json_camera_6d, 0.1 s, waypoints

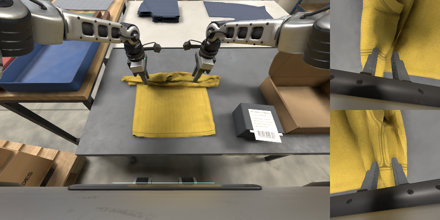R 142 -157 616, -18 52 83, 0 -85 53, 28. L -87 -142 605, 17 52 83, 0 85 -53, 28. Base. Head 0 58. Camera 468, 0 -53 -85
{"right": {"position": [0.142, -0.157, 0.616], "rotation": [-0.984, -0.091, -0.154, -0.004, -0.849, 0.529], "gripper": 0.028}, "left": {"position": [-0.087, -0.142, 0.605], "rotation": [0.985, -0.097, -0.145, 0.005, 0.847, -0.531], "gripper": 0.028}, "base": [0.000, 0.000, 0.000], "head": [-0.001, 1.013]}

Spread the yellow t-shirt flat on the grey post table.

{"right": {"position": [0.141, -0.154, 0.620], "rotation": [-0.982, -0.094, -0.167, -0.006, -0.856, 0.518], "gripper": 0.028}, "left": {"position": [-0.086, -0.140, 0.610], "rotation": [0.985, -0.096, -0.145, 0.005, 0.848, -0.530], "gripper": 0.028}, "base": [0.000, 0.000, 0.000], "head": [-0.001, 1.010]}
